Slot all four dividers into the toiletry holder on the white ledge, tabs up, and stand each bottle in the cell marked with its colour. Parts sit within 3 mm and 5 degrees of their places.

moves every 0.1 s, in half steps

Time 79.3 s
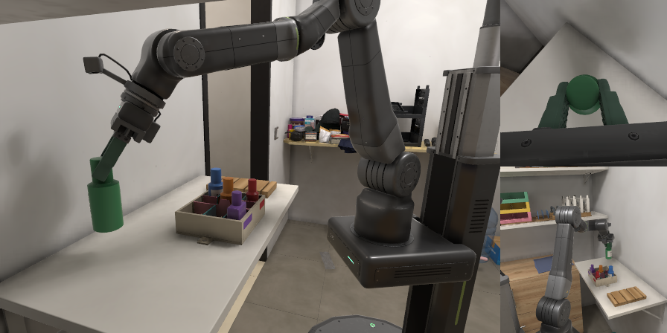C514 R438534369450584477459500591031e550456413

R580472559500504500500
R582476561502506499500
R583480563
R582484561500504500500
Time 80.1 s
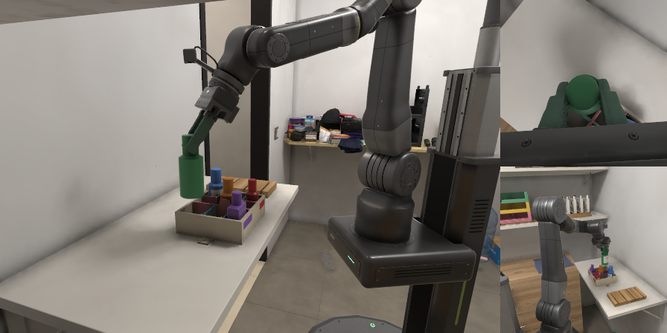C514 R470529392449583480464500593031e580445431

hold
hold
R500498500
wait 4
R500498500
hold
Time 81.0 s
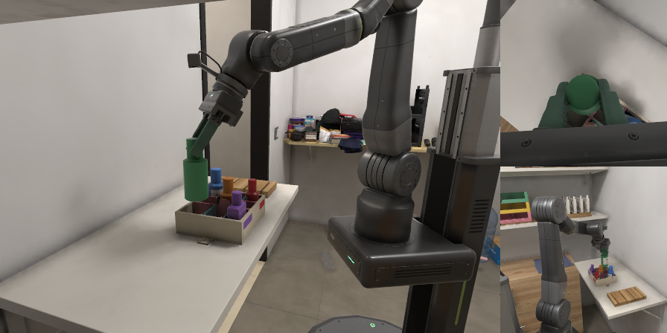C514 R471531392449584480464500593031e581445431

hold
R501498502500502500500
hold
R503504501
R503514501
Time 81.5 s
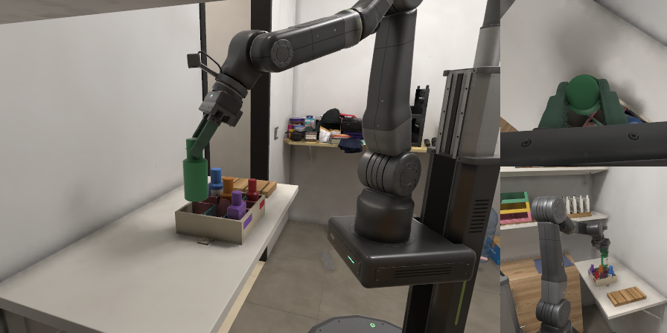C514 R471531392449584481465500594031e581445431

R503526501
R501538502
R500544500
R500546500
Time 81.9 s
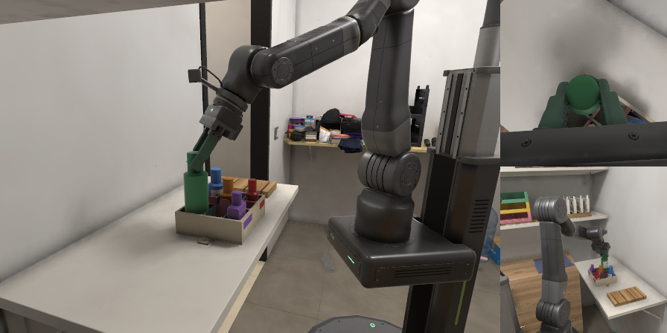C514 R471539392449584481465500594031e577445429

R503538501
R504530502
R501520502
R501512502
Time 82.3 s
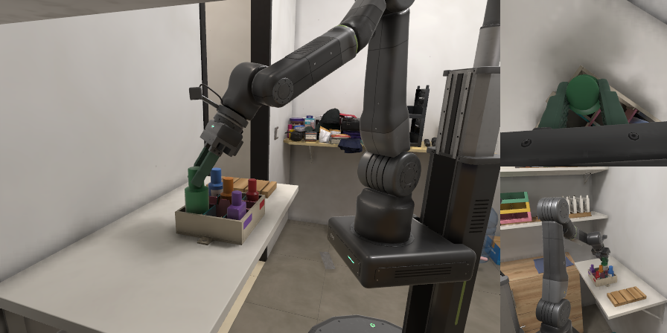C514 R471546392449584481465500593031e574446427

hold
R503500501
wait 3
R501498502500500500511
hold
hold
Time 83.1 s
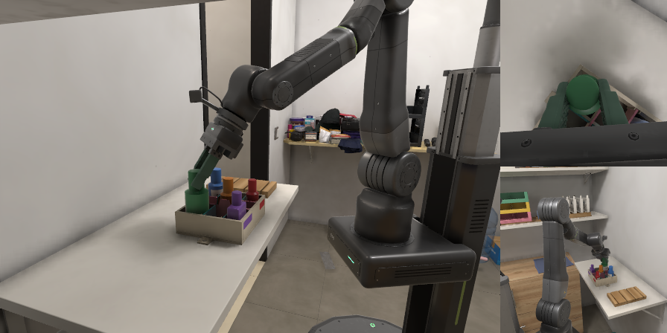C514 R471547392449584481465500594031e573446427

hold
hold
hold
R504494502
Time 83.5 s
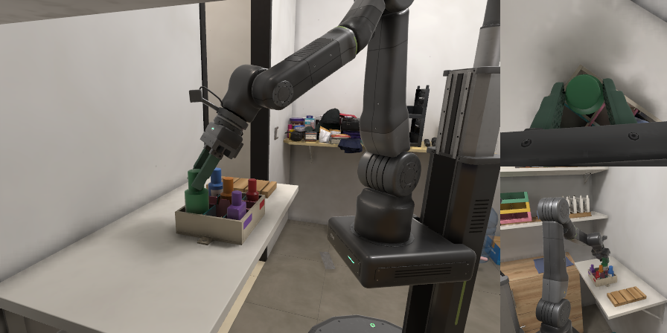C514 R471547392449584481465500594042e573446427

R509486503
R520468508
R533446514
R543428517
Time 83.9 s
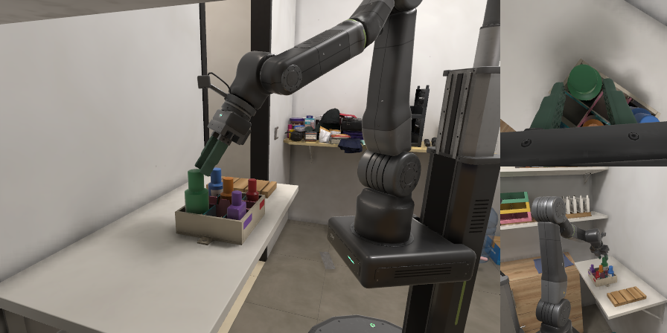C514 R476538394449584481465500594042e580445431

R545418518
R544416516500500500540
R542422516499500498540
R532438512499500498540
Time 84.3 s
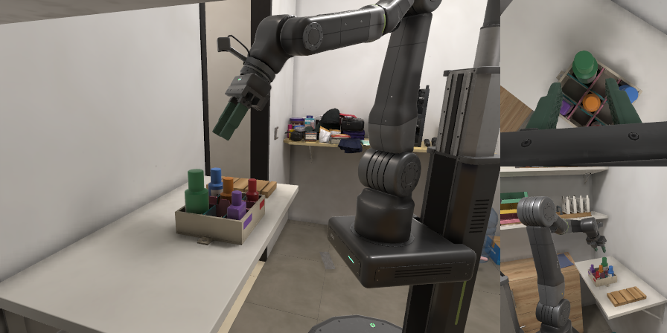C514 R485521398449584480465500594058e596444440

R520460508500500500540
R511478505502500499521
hold
hold
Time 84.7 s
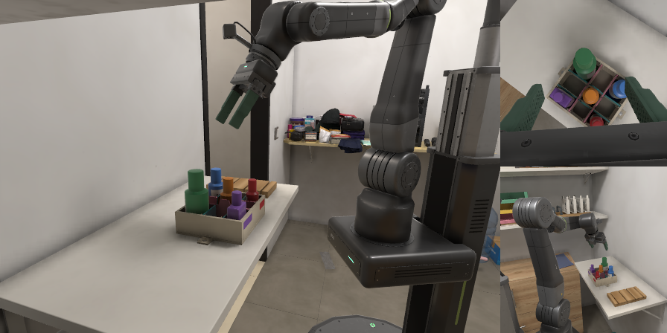C514 R487517398449584481465500594090e600444443

hold
hold
hold
hold
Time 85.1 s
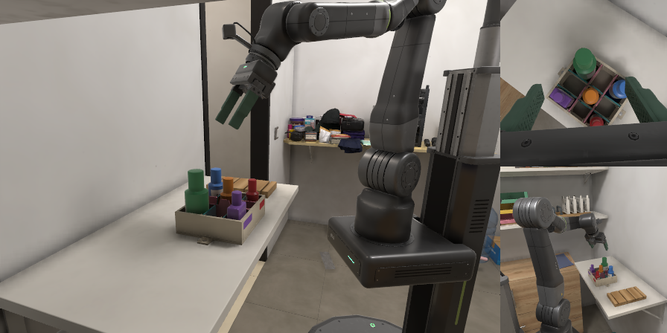C514 R487517398449584481465500594090e600444443

hold
hold
hold
hold
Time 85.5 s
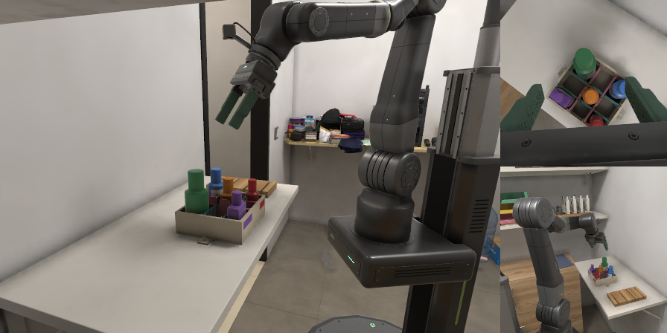C514 R487517398449584481465500594090e600444443

done
